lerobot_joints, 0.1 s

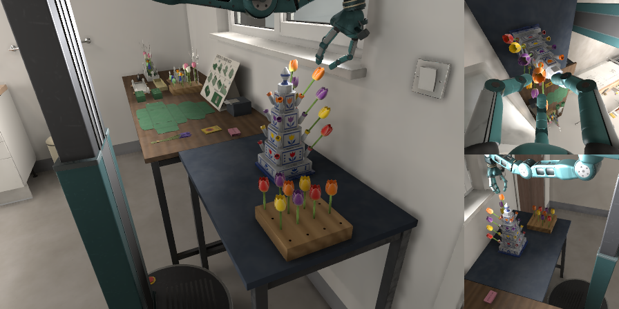R joints 3 70 39 -5 -100 -152, 628 -3 413, -41 27 -87, -74 46 49, 38, tips 0 -27 153, 24 14 153, -24 14 152. Torso joints 845. Base. Camera 138 -882 608, 18 87 -46, 97 -23 -7
{"j1.pos": 3.2, "j2.pos": 70.0, "j3.pos": 39.3, "j4.pos": -4.6, "j5.pos": -99.7, "j6.pos": -152.1, "grip.pos": 26, "thumb_x.pos": 0.0, "thumb_y.pos": -27.5, "thumb_z.pos": 152.7, "index_x.pos": 24.0, "index_y.pos": 13.8, "index_z.pos": 152.7, "middle_x.pos": -23.5, "middle_y.pos": 13.6, "middle_z.pos": 152.1, "t1.pos": 845.0, "forward.pos": 0.0, "left.pos": 0.0, "turn_left.pos": 0.0}

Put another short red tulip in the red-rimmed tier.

{"j1.pos": 5.9, "j2.pos": 66.3, "j3.pos": 49.6, "j4.pos": -4.3, "j5.pos": -105.2, "j6.pos": -153.2, "grip.pos": 26, "thumb_x.pos": 0.0, "thumb_y.pos": -27.2, "thumb_z.pos": 152.6, "index_x.pos": 23.5, "index_y.pos": 13.7, "index_z.pos": 152.6, "middle_x.pos": -23.6, "middle_y.pos": 13.3, "middle_z.pos": 152.1, "t1.pos": 844.9, "forward.pos": -0.1, "left.pos": 0.0, "turn_left.pos": 0.0}
